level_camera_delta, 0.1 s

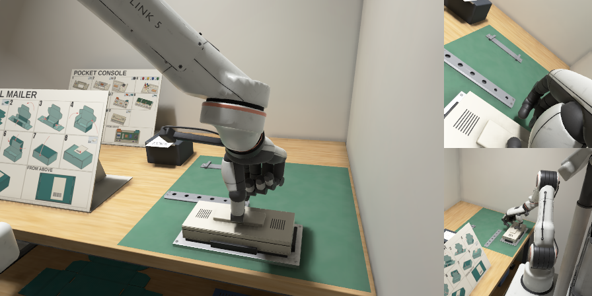R 34 347 547, 1 100 4, 28 -4 96, 21, tips 24 37 155, 24 96 157, 9 62 105, -14 57 93, -30 56 84. Base. Camera 1199, -1 36 93, 100 4 0

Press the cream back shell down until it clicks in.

R499507497500500500501t500500500i500500500m500499500r500500500l500500500 B500500500
